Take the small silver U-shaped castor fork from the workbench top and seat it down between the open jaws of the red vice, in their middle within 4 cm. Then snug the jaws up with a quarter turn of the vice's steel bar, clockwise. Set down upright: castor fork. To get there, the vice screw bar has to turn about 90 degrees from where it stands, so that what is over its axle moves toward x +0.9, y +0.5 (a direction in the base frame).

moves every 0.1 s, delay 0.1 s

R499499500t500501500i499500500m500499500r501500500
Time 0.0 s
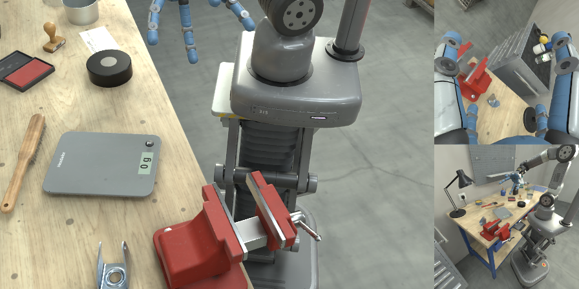C546 R497593391529543415407493464126t500427623i572500623m500572623r428500623e544547455

R498502499501500500500t500512500i488500500m500488500r512500500
R496506497502501500500
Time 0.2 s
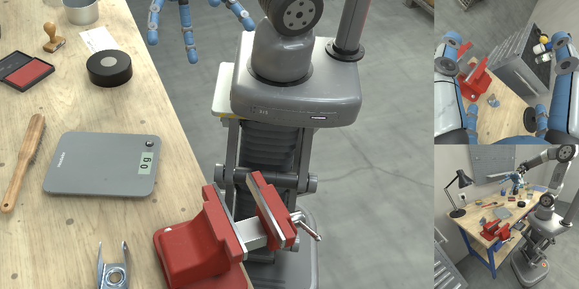C546 R497593390529543415407493464126t500428623i571500623m500571623r429500623e544547455

R491513492505503501500t500511499i490500499m500490499r510500499
R485521486508504501500t500507499i490500499m500490499r510500499
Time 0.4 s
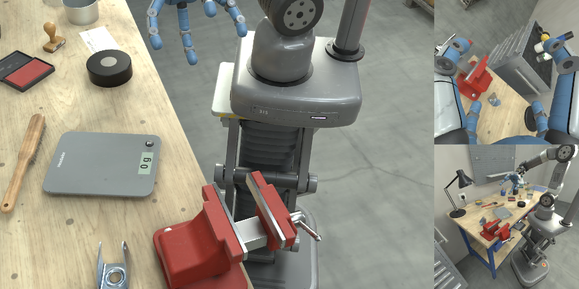C546 R496595389528545415406493465110t500438624i561500624m500561624r439500624e543547455

R481527482511505501500t500506500i489500500m500489500r511500500
R478532479513507501500t500505500i488500500m500488500r512500500
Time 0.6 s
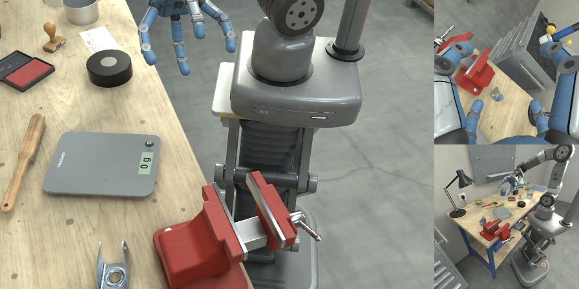C546 R491602385524554419405496469098t500443623i555500623m500555623r445500623e537547453

R476534478513507502500t500505500i488500500m500488500r512500500
R476535477513507502500t500506500i488500500m500488500r512500500
